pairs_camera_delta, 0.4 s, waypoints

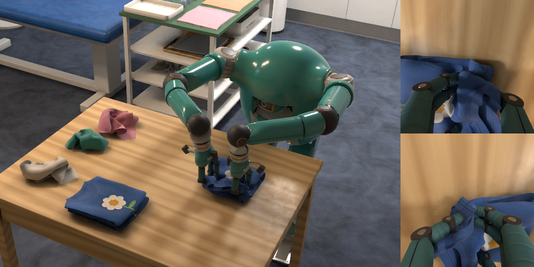R 32 158 1908, 16 79 59, 44 -60 67, 14, tips 0 -14 142, 12 16 144, -12 17 145. L 136 187 1869, 8 77 63, -45 59 -67, 14, tips 0 15 142, 12 -16 144, -12 -17 145. Base. Camera 1978, 2 -84 -55

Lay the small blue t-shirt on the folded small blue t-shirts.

R: position x=+2 y=+0 z=+5 rotation rx=+1.6 ry=+0.5 rz=-0.7 grip=+10 thumb thumb_x=+0 thumb_y=-4 thumb_z=+2 index index_x=+0 index_y=+2 index_z=+1 middle middle_x=+0 middle_y=+1 middle_z=+1 | L: position x=+2 y=+0 z=+5 rotation rx=+2.0 ry=+0.5 rz=-0.6 grip=+9 thumb thumb_x=+0 thumb_y=+3 thumb_z=+2 index index_x=+0 index_y=-2 index_z=+1 middle middle_x=+0 middle_y=-1 middle_z=+1
